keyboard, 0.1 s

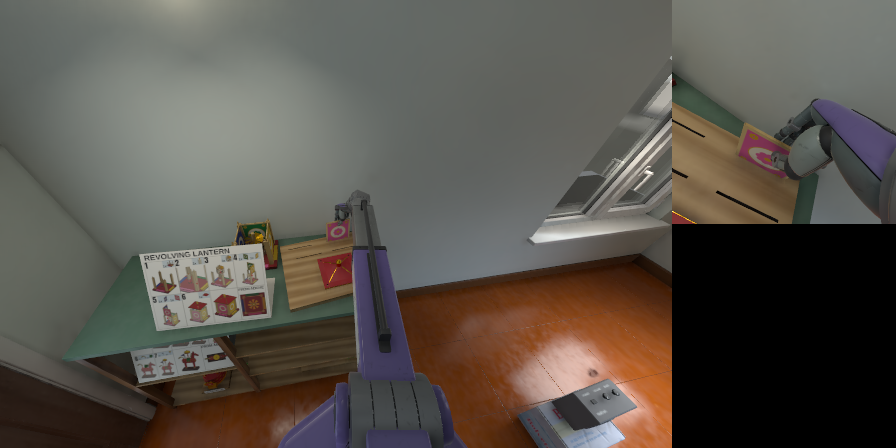R 12 714 862, -20 98 -6, -29 0 96, 14, tips 15 33 122, 24 62 123, 6 63 123, -8 32 78, -18 32 70. Base. Camera 860, 0 65 76, 100 0 0

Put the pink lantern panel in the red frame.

> a1
